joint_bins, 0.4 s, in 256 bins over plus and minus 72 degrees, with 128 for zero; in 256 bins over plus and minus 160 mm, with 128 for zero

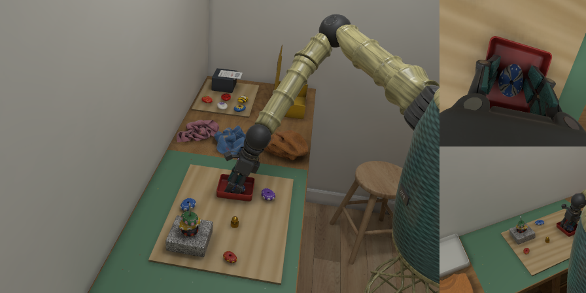R joints 117 70 29 122 56 48 75, 605 -436 37, 31 -5 -95, -18 -98 -1, 57. Torso joints 709. Camera 695 935 1112, -2 -83 -55, -100 0 3

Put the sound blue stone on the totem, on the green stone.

135 131 127 131 133 132 123 131 128
